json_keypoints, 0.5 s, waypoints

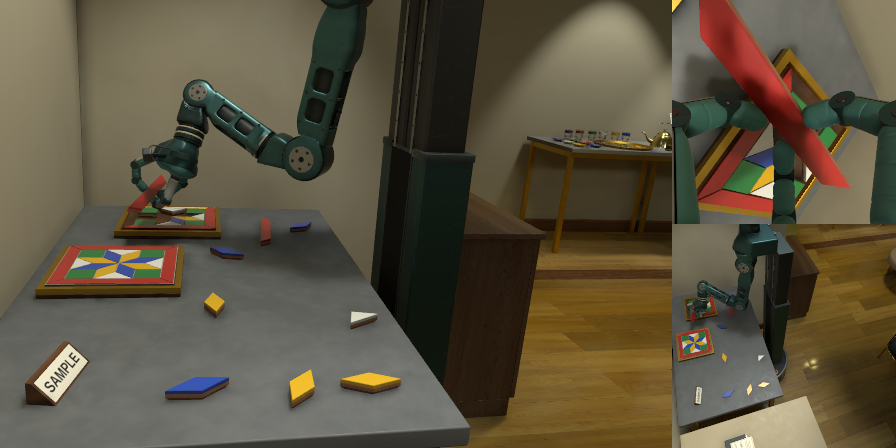R 437 -165 95, 48 -30 -82, 11 -91 40, 29, tips 0 -23 134, 21 12 135, -19 11 134. Base. Camera 420 1167 419, -28 -92 -27, -96 27 7
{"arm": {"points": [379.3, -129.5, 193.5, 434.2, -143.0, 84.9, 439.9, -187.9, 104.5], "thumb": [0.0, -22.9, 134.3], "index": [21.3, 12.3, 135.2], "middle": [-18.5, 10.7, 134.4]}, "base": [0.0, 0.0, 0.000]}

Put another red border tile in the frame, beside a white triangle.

{"arm": {"points": [361.2, -186.9, 183.7, 397.2, -199.1, 68.5, 382.9, -230.6, 72.6], "thumb": [0.0, -20.6, 132.9], "index": [14.2, 8.2, 131.2], "middle": [-14.1, 8.0, 131.5]}}
